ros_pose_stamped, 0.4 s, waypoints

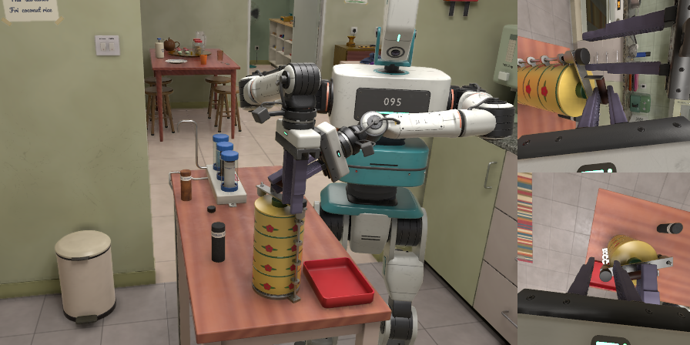R 598 -262 251, 1 -2 -100, -93 -38 -1, 40. L 527 -299 265, 41 -81 -43, 24 -35 90, 16. Base. Camera 1557 -257 682, -93 -7 -36, -9 100 3
right_pose: {position: {x: 0.5977, y: -0.2620, z: 0.2515}, orientation: {x: 0.830, y: -0.558, z: 0.010, w: 0.004}}
right_gripper: {position: 0.0398}
left_pose: {position: {x: 0.5268, y: -0.2988, z: 0.2650}, orientation: {x: 0.815, y: 0.220, z: 0.109, w: 0.525}}
left_gripper: {position: 0.0159}
base: {forward: 0.0000, left: 0.0000, turn_left: 0.000}

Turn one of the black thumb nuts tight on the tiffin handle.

right_pose: {position: {x: 0.5861, y: -0.2532, z: 0.2524}, orientation: {x: 0.830, y: -0.558, z: 0.010, w: 0.003}}
left_pose: {position: {x: 0.5264, y: -0.2984, z: 0.2651}, orientation: {x: 0.819, y: 0.214, z: 0.116, w: 0.520}}
left_gripper: {position: 0.0107}
